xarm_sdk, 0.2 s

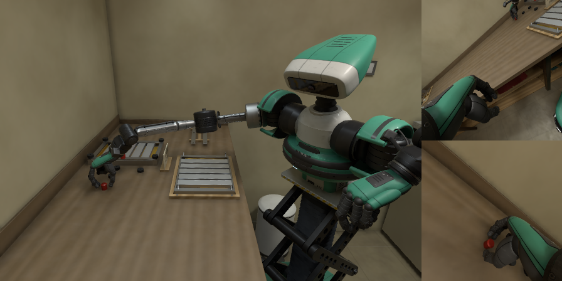R 720 -412 24, 0 1 -100, 87 -50 0, 33, tips 15 23 124, 24 71 125, 6 72 126, -10 40 66, -21 39 60. L 327 310 194, -1 0 -100, -88 48 1, 16, tips 15 -31 125, 23 -62 126, 7 -62 126, -10 -40 66, -21 -39 59. Base. Camera 848 544 573, -49 -78 -38, -85 52 3
right.set_servo_cartesian([719.7, -412.2, 24.5, -180.0, -0.5, 60.1])
right.set_gripper_position(296)
right.move_thumb(15.2, 23.0, 124.0)
right.move_index(23.7, 71.0, 125.2)
right.move_middle(6.5, 71.7, 125.8)
right.move_ring(-9.6, 40.4, 66.1)
right.move_little(-21.3, 39.2, 59.9)
left.set_servo_cartesian([327.5, 309.7, 194.5, 179.5, -0.3, -118.5])
left.set_gripper_position(138)
left.move_thumb(15.5, -31.2, 124.8)
left.move_index(23.3, -61.5, 125.7)
left.move_middle(6.7, -62.0, 125.6)
left.move_ring(-10.0, -40.1, 65.8)
left.move_little(-21.5, -39.2, 59.1)
base.move(0.0, 0.0, 0.0)

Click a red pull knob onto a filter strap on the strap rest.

right.set_servo_cartesian([720.3, -411.9, 22.5, -180.0, -0.5, 60.1])
right.set_gripper_position(298)
right.move_thumb(15.3, 22.7, 124.0)
right.move_index(23.7, 70.6, 125.2)
right.move_middle(6.5, 71.6, 125.8)
right.move_ring(-9.7, 40.8, 65.9)
right.move_little(-21.1, 39.2, 59.9)
left.set_servo_cartesian([327.3, 309.6, 194.5, 179.5, -0.3, -118.5])
left.set_gripper_position(139)
left.move_thumb(15.3, -31.4, 125.0)
left.move_middle(6.7, -62.0, 125.7)
left.move_ring(-10.0, -40.0, 65.9)
left.move_little(-21.2, -39.2, 58.5)
base.move(0.0, 0.2, 0.0)
